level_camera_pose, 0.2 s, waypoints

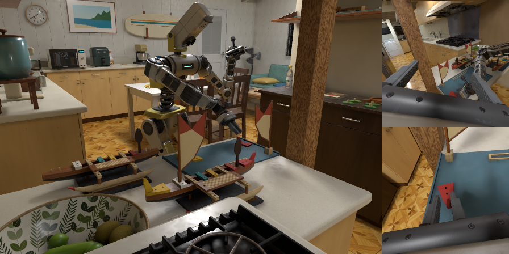R 254 456 1407, 60 62 -50, -64 0 -77, 22. L 282 65 1700, 0 7 -100, -92 38 3, 110. Base. Camera 1276, 0 29 96, 100 0 0
R564614602560562450436500423022 L571516675500507400408538503110 B500500500

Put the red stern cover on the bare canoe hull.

R564616601561562450436500423022
